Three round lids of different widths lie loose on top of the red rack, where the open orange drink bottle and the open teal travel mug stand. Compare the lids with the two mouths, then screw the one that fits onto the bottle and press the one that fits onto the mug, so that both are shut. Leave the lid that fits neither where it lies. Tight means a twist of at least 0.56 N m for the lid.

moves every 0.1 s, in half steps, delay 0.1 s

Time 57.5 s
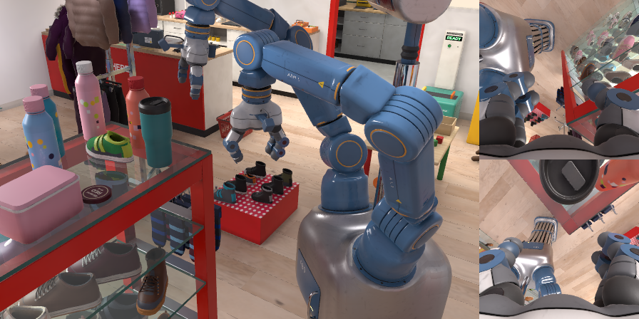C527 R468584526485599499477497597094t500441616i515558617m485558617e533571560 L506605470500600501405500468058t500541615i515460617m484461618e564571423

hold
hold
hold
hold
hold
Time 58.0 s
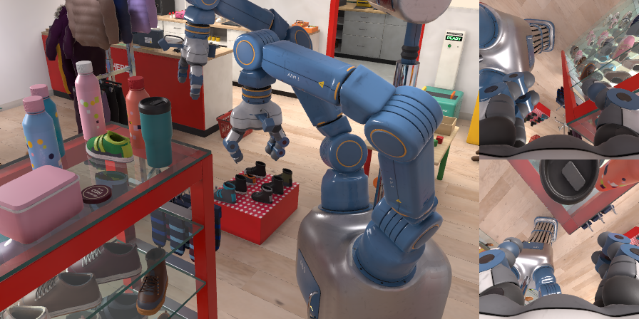C527 R468584525485599499477497597094t500441616i515558617m485558617e533571560 L506605470500600501405500468058t500541615i515460617m484461618e564571423

hold
hold
hold
hold
hold
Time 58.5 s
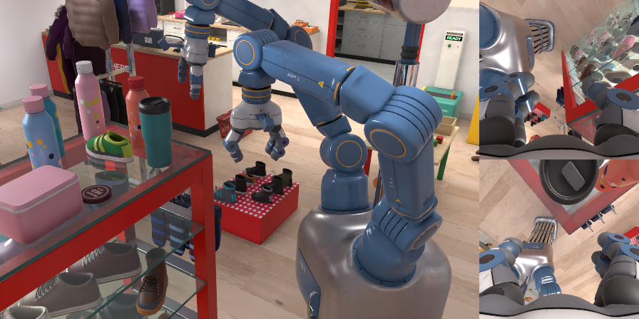C527 R468584526485599499477497597094t500441616i515558617m485558617e533571560 L506605470500600501405500468058t500541615i515460617m484461618e564571423

done
